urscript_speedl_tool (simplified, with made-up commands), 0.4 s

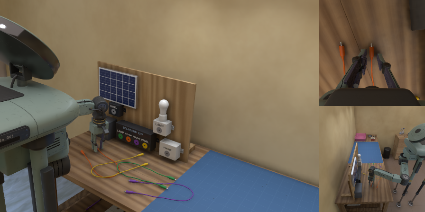R -276 785 1408, -6 100 7, 78 0 62, 28. Base. Camera 809, 2 36 93, 100 -6 0

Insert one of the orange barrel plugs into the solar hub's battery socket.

speedl(in_tool([0.000, -0.001, 0.008, 0.00, 0.00, 0.00]), a=5)
rq_move(195)
set_base([0.000, 0.000, 0.000])
